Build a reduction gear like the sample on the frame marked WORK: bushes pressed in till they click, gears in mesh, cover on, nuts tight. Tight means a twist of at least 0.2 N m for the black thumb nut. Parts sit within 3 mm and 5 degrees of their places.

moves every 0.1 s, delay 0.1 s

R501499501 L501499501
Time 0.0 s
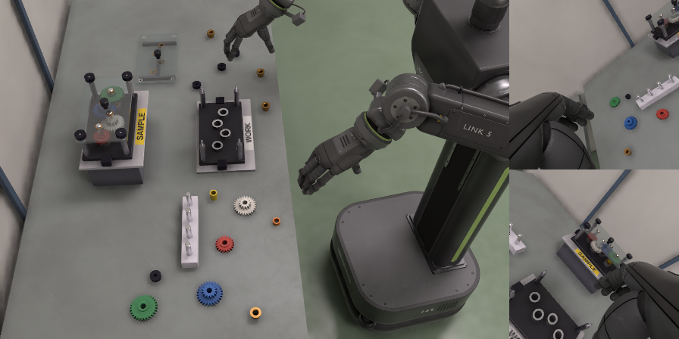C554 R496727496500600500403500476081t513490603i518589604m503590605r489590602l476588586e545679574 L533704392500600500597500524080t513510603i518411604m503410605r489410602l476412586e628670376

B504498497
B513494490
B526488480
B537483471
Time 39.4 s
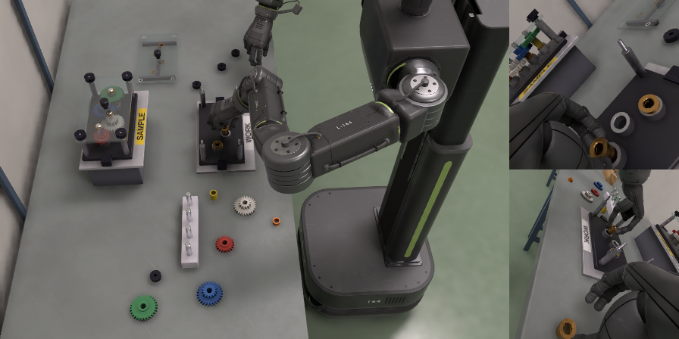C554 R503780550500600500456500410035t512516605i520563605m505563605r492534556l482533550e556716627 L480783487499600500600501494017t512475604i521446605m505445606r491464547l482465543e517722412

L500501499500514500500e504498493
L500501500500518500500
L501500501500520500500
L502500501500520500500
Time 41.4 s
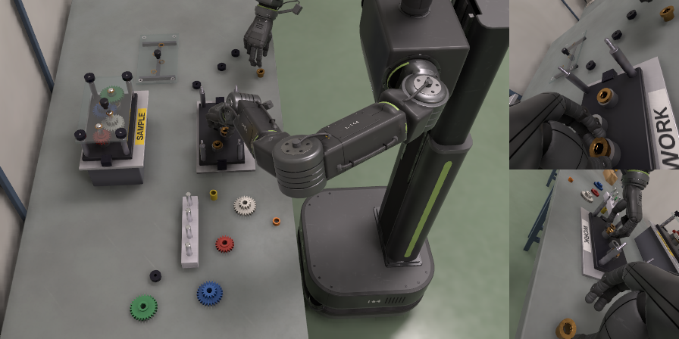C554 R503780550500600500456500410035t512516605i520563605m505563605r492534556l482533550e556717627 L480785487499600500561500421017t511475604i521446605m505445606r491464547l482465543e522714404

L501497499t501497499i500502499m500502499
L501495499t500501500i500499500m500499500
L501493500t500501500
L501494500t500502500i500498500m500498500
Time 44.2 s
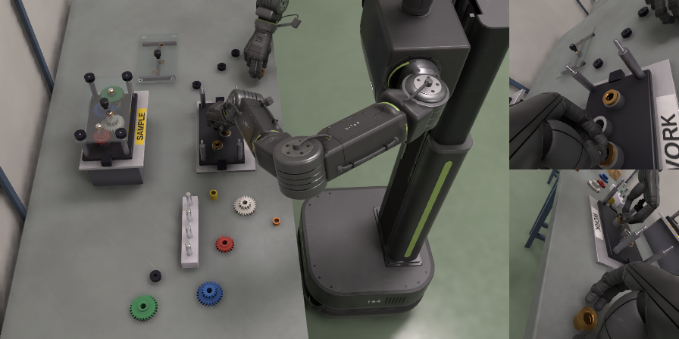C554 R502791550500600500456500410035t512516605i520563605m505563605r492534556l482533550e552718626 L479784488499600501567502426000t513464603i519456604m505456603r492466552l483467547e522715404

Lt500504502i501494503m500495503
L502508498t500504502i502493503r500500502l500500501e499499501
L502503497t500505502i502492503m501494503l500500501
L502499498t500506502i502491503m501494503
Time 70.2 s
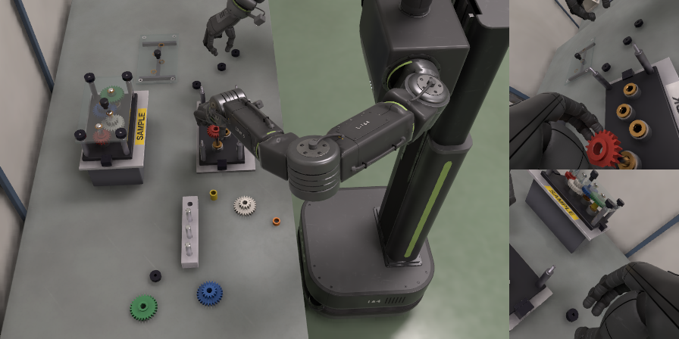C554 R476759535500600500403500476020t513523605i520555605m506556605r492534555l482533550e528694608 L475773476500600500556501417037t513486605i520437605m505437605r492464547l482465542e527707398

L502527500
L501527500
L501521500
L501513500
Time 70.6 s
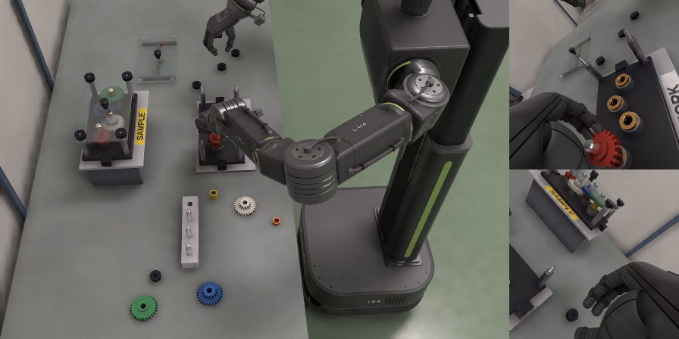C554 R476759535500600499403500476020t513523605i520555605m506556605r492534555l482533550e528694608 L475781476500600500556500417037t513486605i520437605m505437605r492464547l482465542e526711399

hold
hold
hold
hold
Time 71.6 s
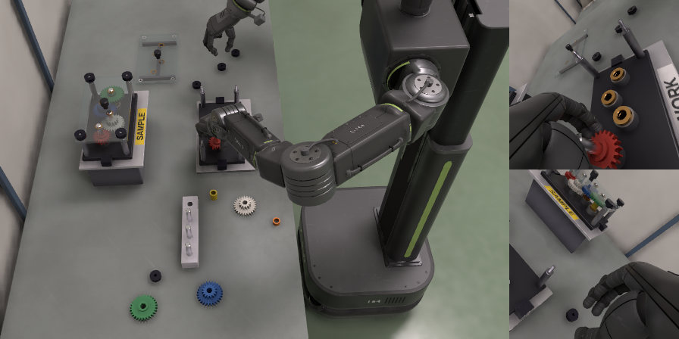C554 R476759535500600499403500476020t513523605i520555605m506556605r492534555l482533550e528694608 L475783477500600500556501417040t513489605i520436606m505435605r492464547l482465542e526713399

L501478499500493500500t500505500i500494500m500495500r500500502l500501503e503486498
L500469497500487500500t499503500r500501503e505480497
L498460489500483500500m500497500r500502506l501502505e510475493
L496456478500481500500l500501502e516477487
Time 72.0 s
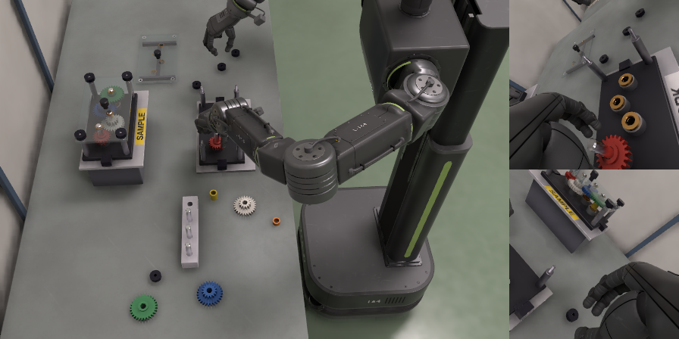C554 R476759535500600499403500476020t513523605i520555605m506556605r492534555l482533550e528694608 L474776476500600500563500422050t513493605i520430606m505430605r492465549l482466545e528707397

L493461464500480500500
L490470453500480500500t500499500r500500502l500500501
L488481446500480500500r500500502
L486488442500480500500
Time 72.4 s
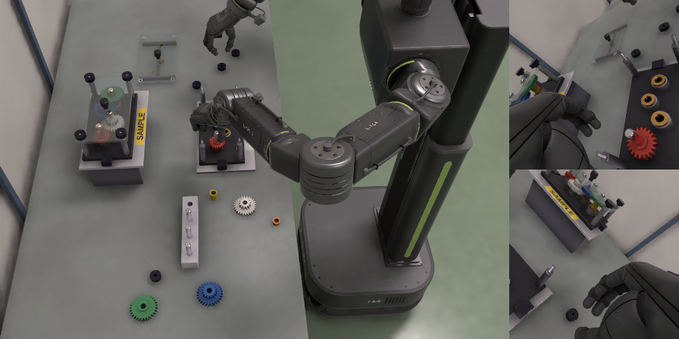C554 R476759535500600499403500475020t513523605i520555605m506556605r492534555l482533550e528694608 L472765466499600500577501436050t513493605i520430606m505430605r492466553l482467547e534703392

L486493441500480500500r500500502l500500501
L486497440499480499500l500500501e521503484
L486500440499480500500l500500501e520502486
L486502440499480500500l500500501e518503488
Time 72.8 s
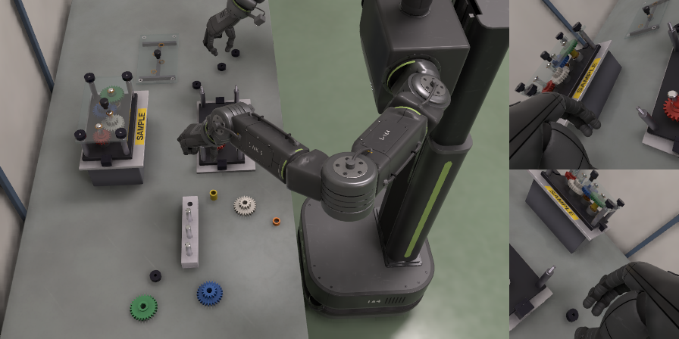C554 R476759534500600499403500476020t513523605i520555605m506556605r492534555l482533550e528694608 L468762447500600501589501455050t513492605i520430606m505430605r492466555l482467548e542704385

L487506441499480500500e515505490
L488510445499481500500l501500501
L491515458500483500500
L494516473500486500500
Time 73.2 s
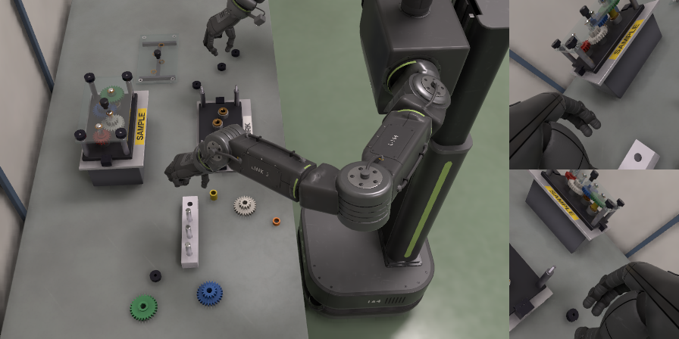C554 R476759534500600499403500476020t513523605i520555605m506556605r492534555l482533550e528694608 L463764427500600500597500477050t513492605i520430606m505430605r492466556l482467549e548705381

L497512488500490500500
L500506496
hold
hold
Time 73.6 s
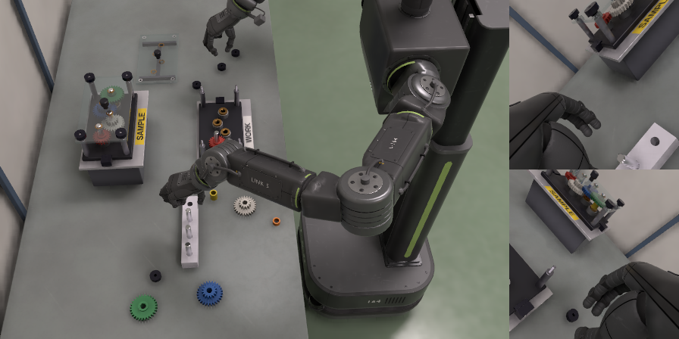C554 R476759534500600500403500476020t513523605i520555605m506556605r492534555l482533550e528694608 L461768420500600501599500490050t513492605i520430606m505430605r492466556l482467550e549707381

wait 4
L501499501
hold
hold
L501510502499500501500t500496499i500505499m500506500
L501520502t500491499i500511499m500511500
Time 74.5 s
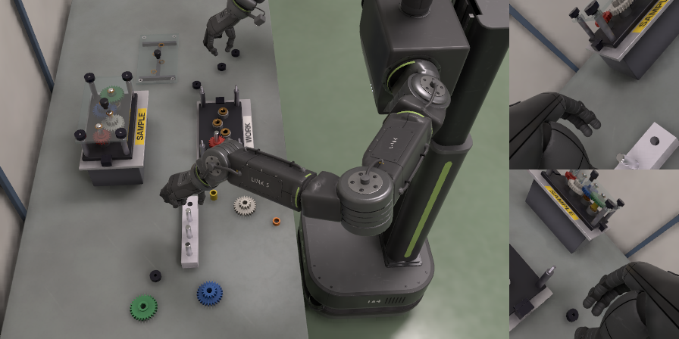C554 R476759534500600500403500476020t513523605i520555605m506556605r492534555l482533550e528694608 L462768420500600501599500490050t513492605i520430606m505430605r492466556l482467550e549707381

L501526502t500489500i500512500m500512500
L501526501t500499500i500501500m500501500
L501522501t500494499i499502500m500502499r500500499
L501517501t500498500i500503500m500502500r499500500
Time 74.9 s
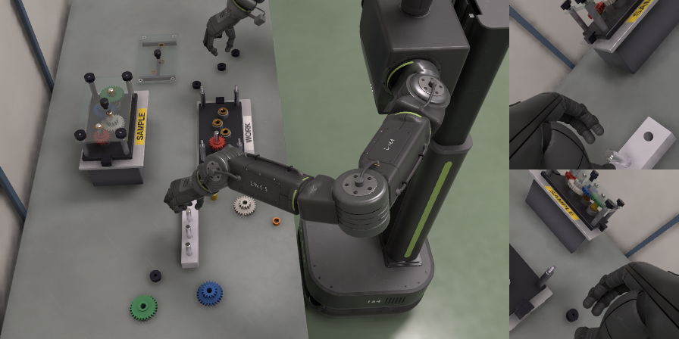C554 R476759534500600500403500476020t513523605i520555605m506556605r492534555l482533550e528694608 L461775421500600500599500490030t513483605i520440605m505440605r492466556l482467550e547710381

L501510500t500496500r499500500
L501504500t500497500i500503500r500500501
Lt500496500m500502500r501500500
Lt500499500m500501500
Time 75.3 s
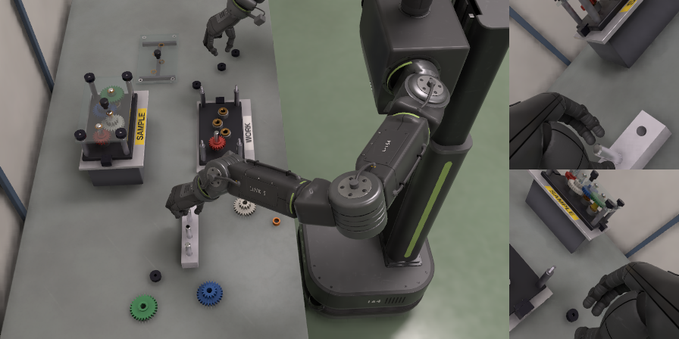C554 R476759534500600500403500476020t513523605i520555605m506556605r492534555l482533550e528694608 L461780421499600500599500490025t513480604i520443605m505442605r491466556l482467550e546712382

Lt500498500i500502500m500502500
Lt499500500i500501500m500499500
L501499500500501500500t500496500i500504500m500505500
L501499500500502500500t500496500i500505500
L501499499500503500500t500496500
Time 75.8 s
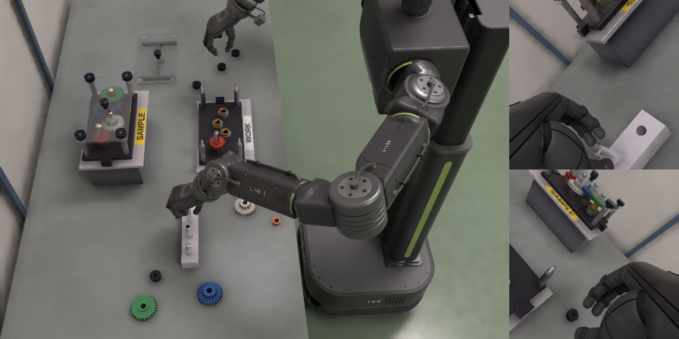C554 R476759534500600500403500476020t513523605i520555605m506556605r492534555l482533550e528694608 L461780421500600500599500489017t513476604i520446605m505446605r492466556l482467550e546712382

L501499500500503500500t500496500i500505500m500505500e499495501
L501499500500503500500t500496500i500505500m500505500e499495501
L501499501500503500500t500496500i500505500m500505500e499496501
L501500500500503500500t500496500i500505500m500505500e500500500
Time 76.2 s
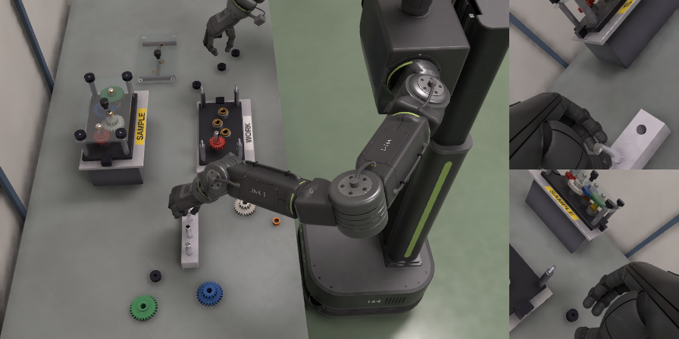C554 R476759534500600500403500476020t513523605i520555605m506556605r492534555l482533550e528694608 L461780421499600500599500486008t513472604i520451605m505451605r492466556l482467550e546711382

L501499501500504500500t500501500i500504500m500505500
L501497500t500497499i499502499m500501499
L501493500t501492497i499503498m500502498r499500498l500500499
L501483501500501500500t501485495i499504498m500503497l500500498
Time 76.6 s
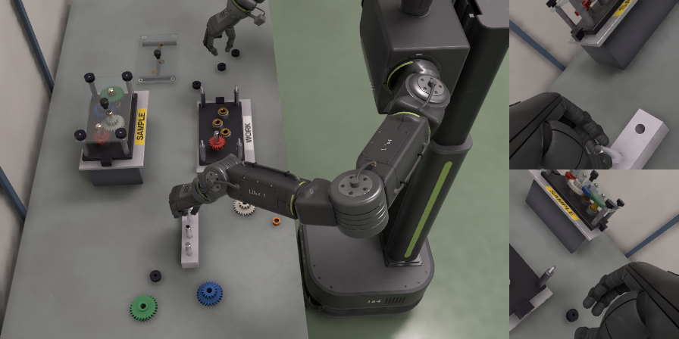C554 R476759534500600500403500476020t513523605i520555605m506556605r492534555l482533550e528694608 L461780421500600500598500482006t513473605i520454606m505454606r492466556l482467550e546711382

L502470502t501487496r500500497
L503458506500502500500i499505498m500505498l500500498
L505449513t501490497i498506498r500500498l501500498
L508449525500502500500m499506497r500500498e499480504
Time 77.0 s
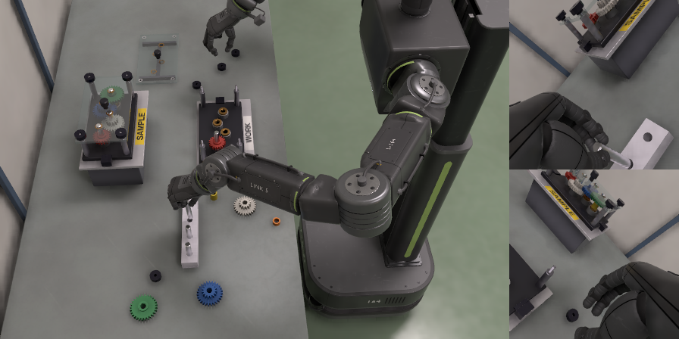C554 R476759534500600500403500476020t513523605i520555605m506556605r492534555l482533550e528694608 L462768422500600500598500481004t513470604i520453605m506453605r492466552l482467547e549707381

L512455538500502500500r500500498l500500498e495478507
L515466549500502500500
L517477557500502500500r500500498l500500498
L518485560500502500500
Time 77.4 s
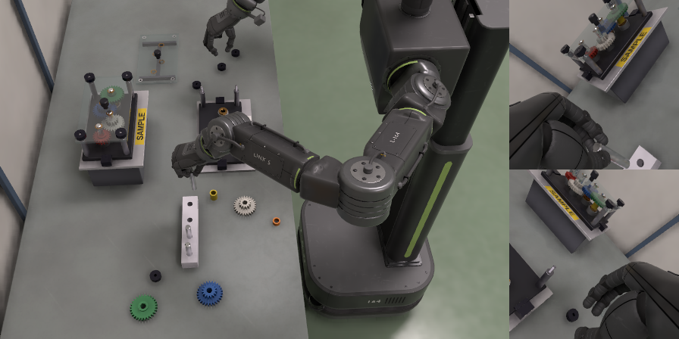C554 R476759534500600500403500476020t513523605i520555605m506556605r492534555l482533550e528694608 L465756434499600500598501479004t513470604i520453606m505454605r492467551l482467545e548702382

L519491562500502500500m500505498r500500498l500499498
L519495562500502499500e473486524
L520498563501502499500e471486528
L520499563501502500500r500499499l500499499e470487532
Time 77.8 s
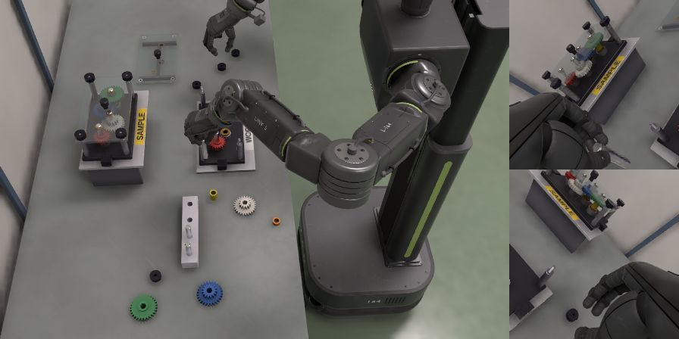C554 R476759534500600500403500476020t513523605i520555605m506556605r492534555l482533550e528694608 L471753454500600499597500477004t513470604i520453606m505454605r492467549l482466543e540698388

L520501563501503500500e469489535
L519504561e469492537
L519508559500502500500e469495540
L516512550500502500500t500490497r499499499e473500537
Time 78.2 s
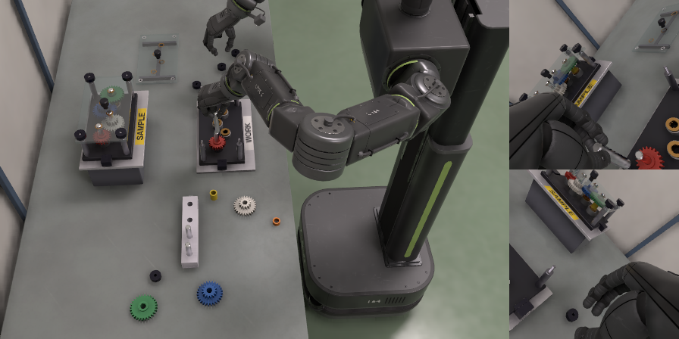C554 R476759535500600500403500476020t513523605i520555605m506556605r492534555l482533550e528694608 L476754475500600500597500475004t513470604i520453606m505454605r492466548l482465543e530693399

L512516535e480504526
L507514519501502500500
hold
L502504502
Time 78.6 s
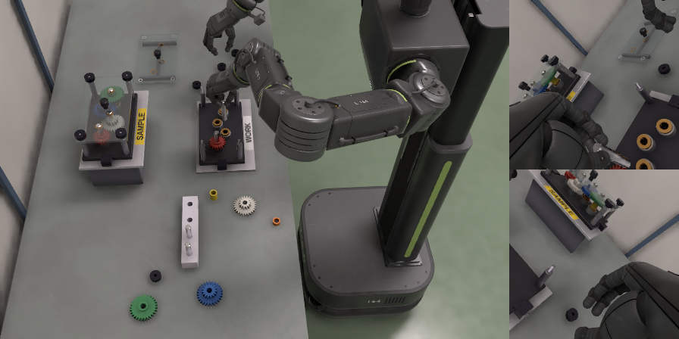C554 R476759535500600499403500476020t513523605i520555605m506556605r492534555l482533550e528694608 L479759487500600500596500473004t513470604i520453605m505454605r491465547l482465543e522694410

hold
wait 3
L501499499
L501499498
L501499497
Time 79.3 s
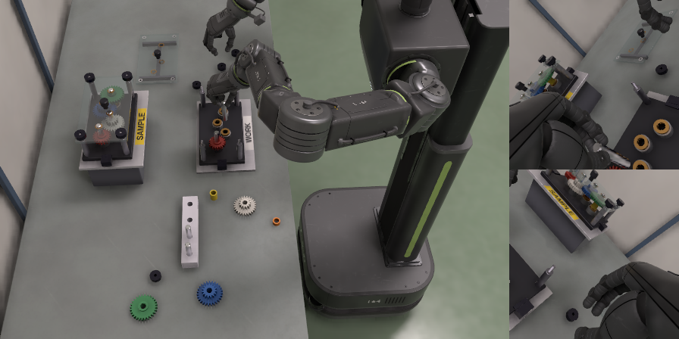C554 R476759535500600499403500476020t513523605i520555605m506556605r492534555l482533550e528694608 L479759487500600500596500472004t513470604i520453605m505454605r491465547l482465543e522695410

hold
hold
hold
hold
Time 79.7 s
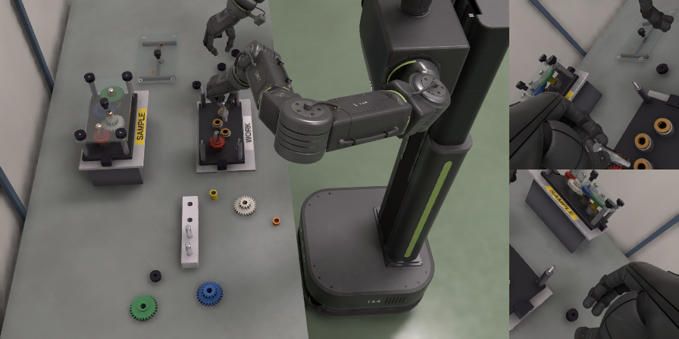C554 R476759535500600499403500476020t513523605i520555605m506556605r492534555l482533550e528694608 L479759487500600500596500472004t513470604i520453605m505454605r491465547l482465543e522695409

L503512501500500503500
L504524502500500506500
L504530502
L502526501
L501519500
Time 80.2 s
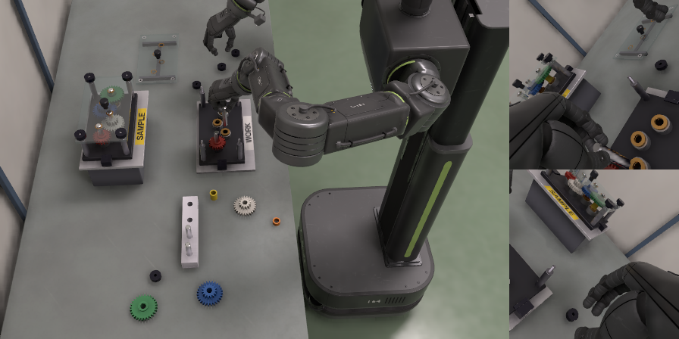C554 R476759535500600499403500476020t513523605i520555605m506556605r492534555l482533550e528694608 L480765487496600500596504472004t513470604i520453605m505454605r491465547l482465543e520699410

L501513500500500501500
L502508500
L502506500
L501507500e498503502
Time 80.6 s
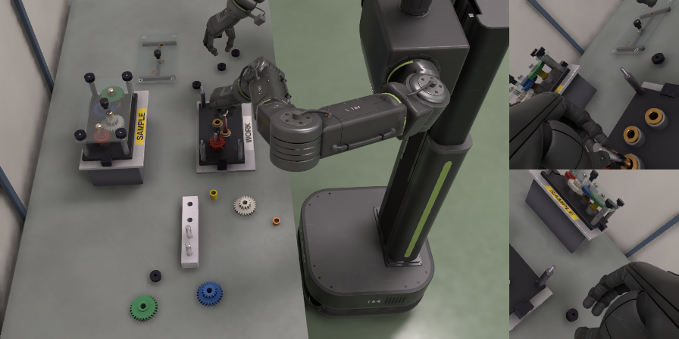C554 R476759535500600499403500476020t513523605i520555605m506556605r492534555l482533550e528694608 L480771487494600500596505472004t513470604i520453605m505454605r491465547l482465543e519702410

L501509499e498503503
L501511499
L501511499
L501508499
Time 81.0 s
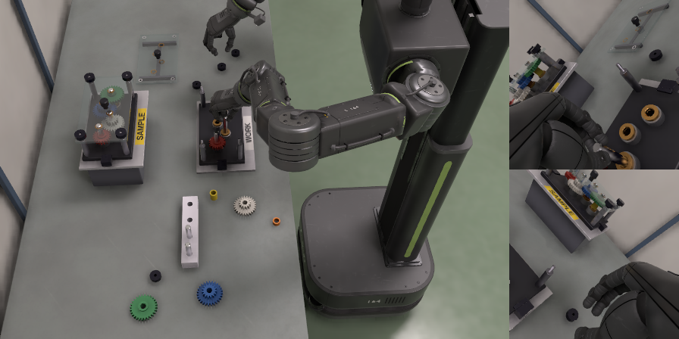C554 R476759535500600499403500476020t513523605i520555605m506556605r492534555l482533550e528694608 L480774487494600500596505472004t513470604i520453605m505454605r491465547l482465543e519704411

hold
hold
hold
hold
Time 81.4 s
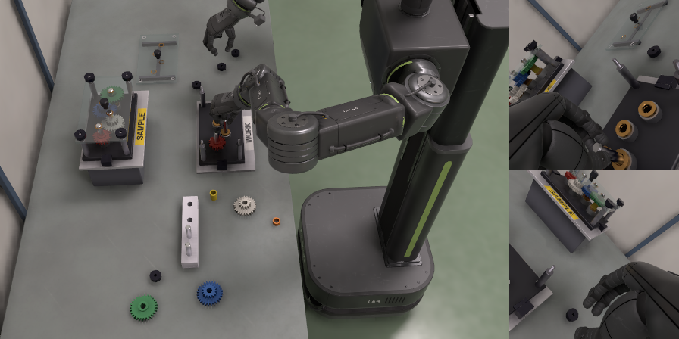C554 R476759535500600499403500476020t513523605i520555605m506556605r492534555l482533550e528694608 L480776487494600500596505472004t513470604i520453605m505454605r491465547l482465543e518705411

L501499500
Lt500495499i500503499m500502499
L501498500t500499500i500501500m500501500
L501497500t500501500i500499500m500499500
L501496500t500501500i499498500m500498500
L501494500t500502500i499497500m500498500
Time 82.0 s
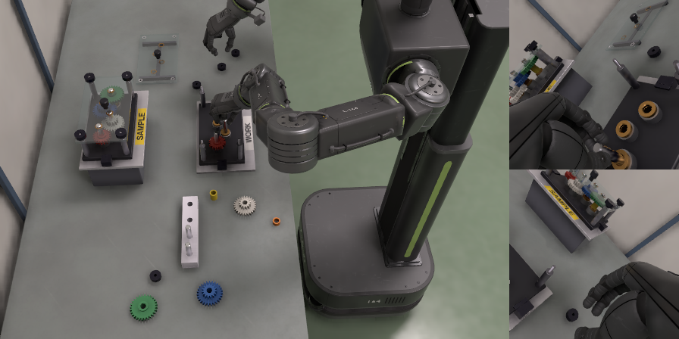C554 R476759535500600499403500476020t513523605i520555605m506556605r492534555l482533550e528694608 L480776487494600500596505472007t512472605i520452606m505452606r491465547l482465543e518705411

L501490499t500503500i500497500m500497500
L500487494500498500500t500507500i500492500m500491500r500501503l500501503
L498483485500496500500t500506500m500492500
L494483472500495499500t500504500r500501506l500502505
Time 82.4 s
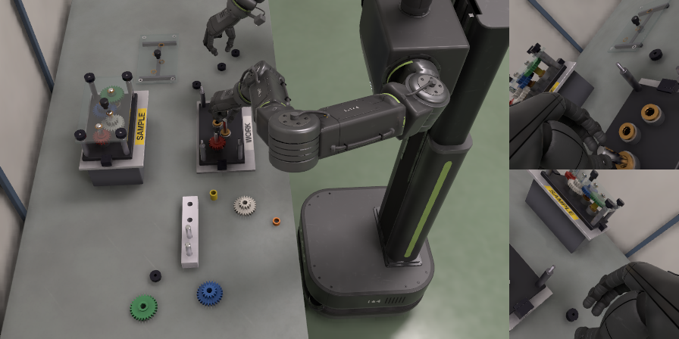C554 R476759535500600499403500476020t513523605i520555605m506556605r492534555l482533550e528694608 L480773487494600500596505473014t512475605i519448606m505449605r491465547l482465543e519703410

L491485458501494499500l500500503e522491470
L489489447501493499500l500500503e527494466
L487493441500493499500i501500500r500500502
L487495440500493499500r500500502
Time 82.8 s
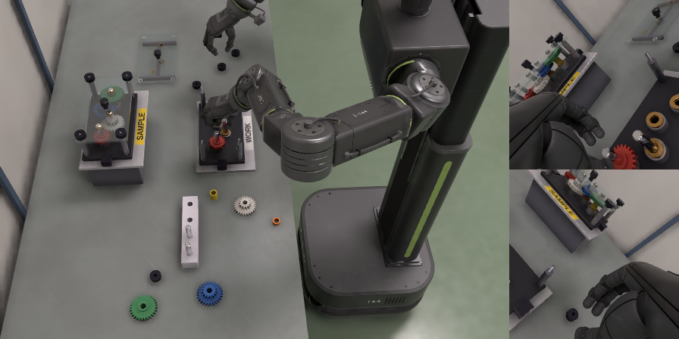C554 R476759535500600499403500475020t513523605i520555605m506556605r492534555l482533550e528694608 L477768473495600500598505480023t512479605i519443606m505443606r491466553l481466548e528700399

L486496440500493499500l501500501
L486496440500493499500e530503472
L486497439500493499500r500500501e529501476
L487497439500493499500l500501501e528503478
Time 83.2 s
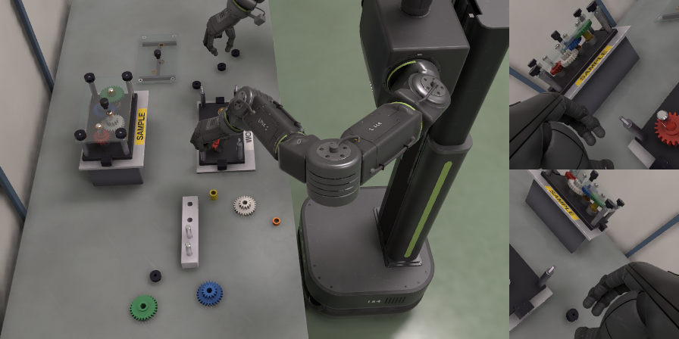C554 R476759534500600499403500476020t513523605i520555605m506556605r492534555l482533550e528694608 L472767453497600500599503488023t512479605i520443606m505443606r491466555l482466549e539701388

L487497439500492499500
L487498440499492499500
L486499440499493499500
L486499441499493499500
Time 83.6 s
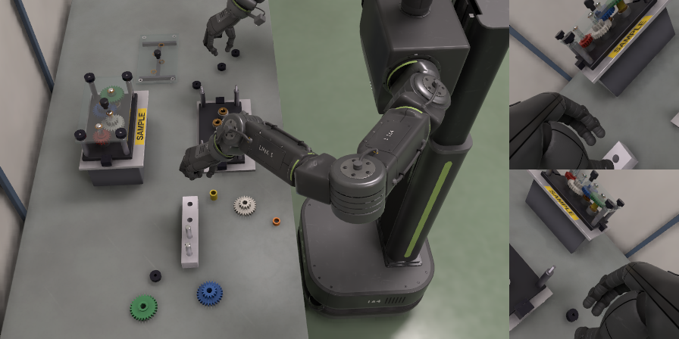C554 R476759534500600499403500475020t513523605i520555605m506556605r492534555l482533550e528694608 L468766435498600501600502495023t512479605i520443606m505443606r491466556l482467550e546703383

L486500441500493499500e514503492
L489503448500493499500e510505494
L492505460500494499500e505509496
L495506475e503509497
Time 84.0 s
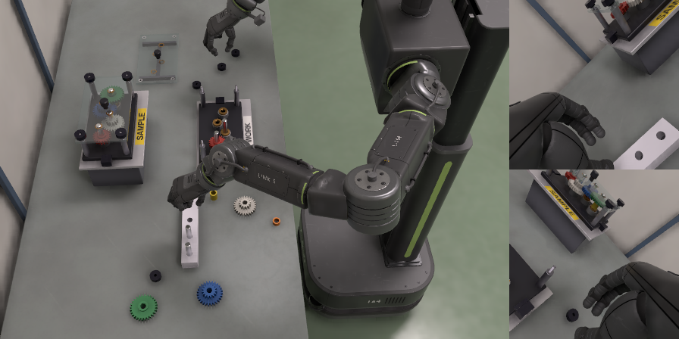C554 R476759534500600500403500476020t513523605i520555605m506556605r492534555l482533550e528694608 L464767416499600501600501503023t512479605i520443606m505443606r491466556l482467550e552705380

L498503487499497500500e500507499
hold
hold
L501500501
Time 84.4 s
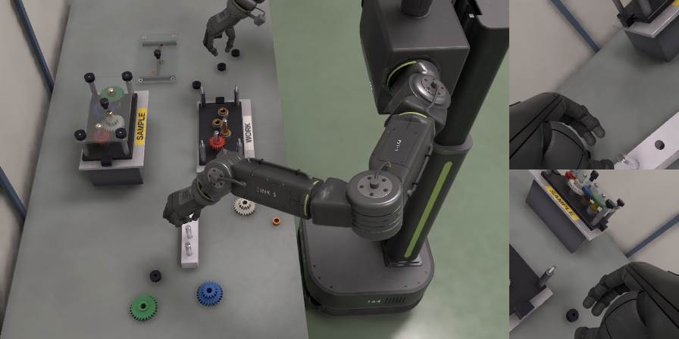C554 R476759534500600500403500476020t513523605i520555605m506556605r492534555l482533550e528694608 L462768409500600500600500507023t512479605i520443606m505443606r491466556l482467550e553707379

L501500501
L501501501
L501510502
L501519503
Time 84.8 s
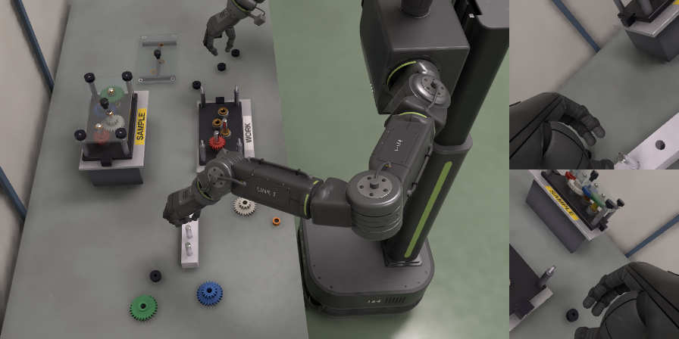C554 R476759534500600500403500476020t513523605i520555605m506556605r492534555l482533550e528694608 L462768409500600500600500507023t512479605i520443606m505443606r491466556l482467550e552707379

L501525503
L501526502
L502522501
L502517501
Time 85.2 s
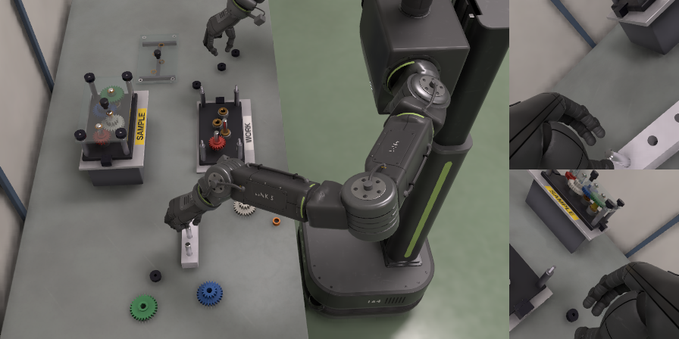C554 R476759534500600500403500476020t513523605i520555605m506556605r492534555l482533550e528694608 L462775410500600500600500507023t512479605i520443606m505443606r491466556l482467550e551710379

hold
L501504500
hold
hold
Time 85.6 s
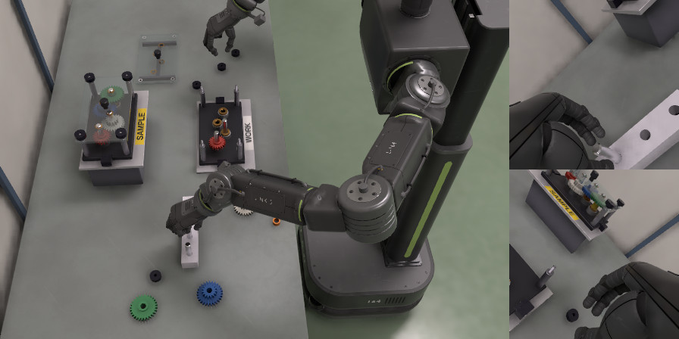C554 R476759534500600500403500476020t513523605i520555605m506556605r492534555l482533550e528694608 L462780410500600500600500507023t512479605i520443606m505443606r491466556l482467550e550711380

hold
hold
L501499501
L501499502
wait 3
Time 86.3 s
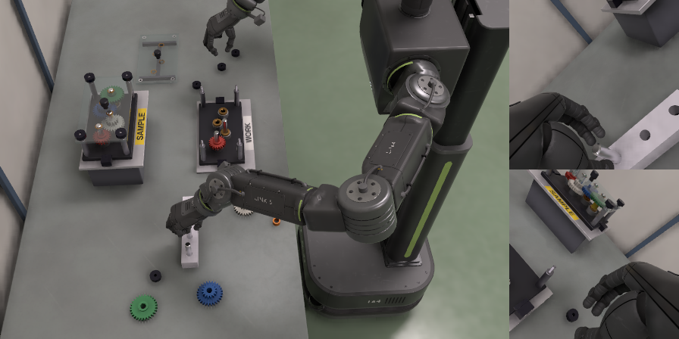C554 R476759534500600500403500476020t513523605i520555605m506556605r492534555l482533550e528694608 L462780410500600500600500507023t512479605i520443606m505443606r491466556l482467550e550711380

R501494508 L501499500500501500500t500497500i500504500m500503500
R500490517 L501498499500502500500t500494500i500507500m500506500
R499490531 L501498499500503500500
R499495539e527519526 L502498500500503500500t500495500i500507500m500506500
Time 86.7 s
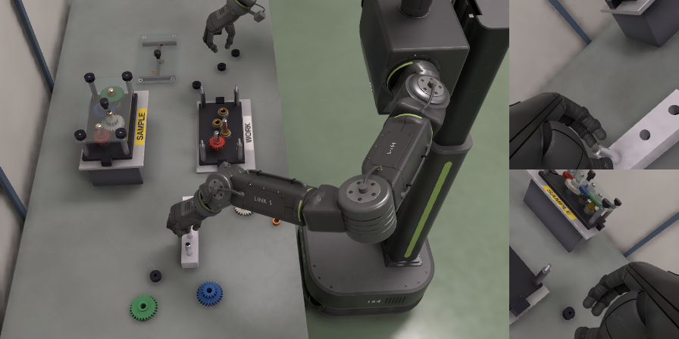C554 R475757539500600500403500475020t513523605i520555605m506556605r492534555l482533550e532695611 L462780410500600500600500505014t512474605i520449606m505447606r491466556l482467550e550711380

R499503537 L502499501500504500500t500495500i500507500m500506500
R500509528 L501499501500504500500t500495500i500507500m500506500
R500508516 L500500500500504500500t500495500i499506499m500506499
L500499499500503500500t501496499i499503499m500502499
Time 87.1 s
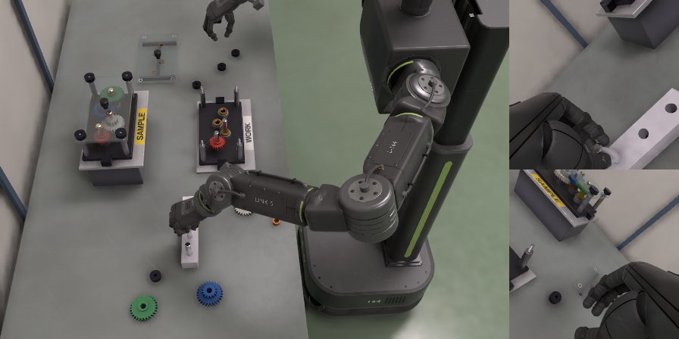C554 R475758549500600499403500475020t513523605i520555605m506556605r492534555l482533550e538700617 L462780410500600500600500502006t512472605i521454606m505452606r491466556l482467550e550711379

L501496499t501491497i498504498m500503498r500500498l501500499
L502489500t502486495i498505498m500505497l501500498
L502476501500501501500t501487495i498506497r500500497
L502464504t501490496i499505498l501500498e505487499
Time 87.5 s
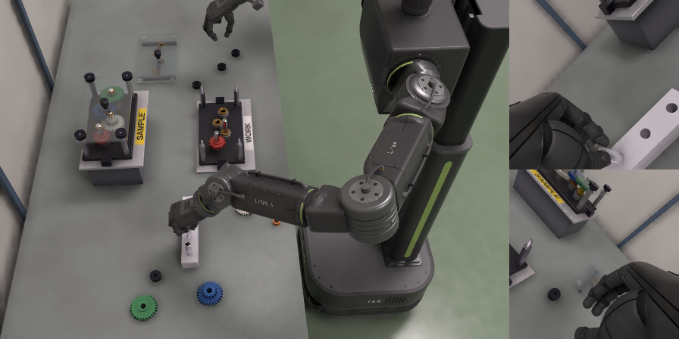C554 R475759549500600500403500475020t513523605i520555605m506556605r492534555l482533550e539702618 L462777410500600500600500499004t513470605i520455606m505452606r491466554l482467548e551710379

L503453513500502500500t500493497m499505497r500500498l501500498
L504447524t501491497r500500498
L507452540500502500500t501490497r500500498l500500498
L509462552500502500500t501488496i499505498m500505497r500500498l500500498
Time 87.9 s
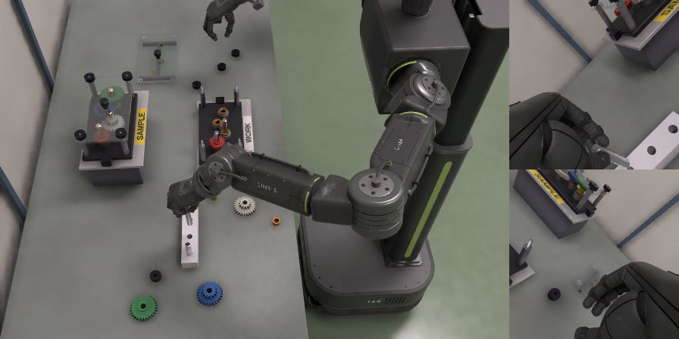C554 R475759549500600500403500476020t513523605i520555605m506556605r492534555l482533550e539702618 L463761416500600500600500498004t512470604i520455606m505452605r492467551l483467546e552705379

L510474561500502500500r500500498e480480515
L511482566m500507497r500500498l500499498
L511488568500502500500r500499498
L512492569
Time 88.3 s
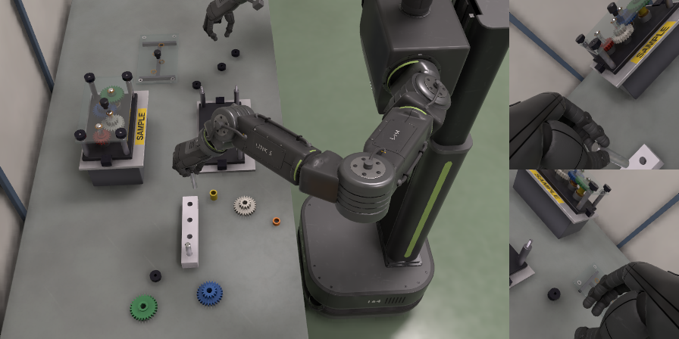C554 R475759549500600500403500476020t513523605i520555605m506556605r492534555l482533550e539702618 L466755434500600500600500496003t512469604i520456605m505452605r492467549l482467544e547700383

L512496569501502500500e466486531
L512498569501502500500e465486535
L512499569501502500500r500499499l500499499e464487540
L512500569500502500500e464489544
